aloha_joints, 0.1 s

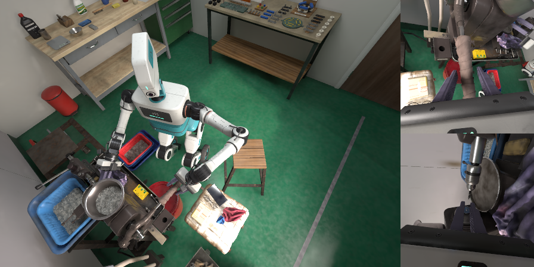R joints 46 13 -33 113 -1 -89 134, 639 -129 221, 91 -1 -40, -40 15 -91, 14. L joints 107 68 -91 94 -57 73 11, 511 255 229, 26 -59 -77, -34 -80 50, 55. Torso joints 200. Base. Camera 673 532 1175, -47 -22 -85, -32 95 -7
[1.874, 1.191, -1.595, 1.648, -0.996, 1.273, 0.195, 0.43, 0.804, 0.229, -0.582, 1.969, -0.019, -1.558, 2.343, 0.11, 0.200, 0.000, 0.000, 0.000]

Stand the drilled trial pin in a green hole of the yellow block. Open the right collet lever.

[1.874, 1.191, -1.595, 1.647, -0.996, 1.273, 0.195, 0.12, 0.804, 0.228, -0.582, 1.968, -0.020, -1.558, 2.343, 0.00, 0.200, 0.000, 0.000, 0.000]
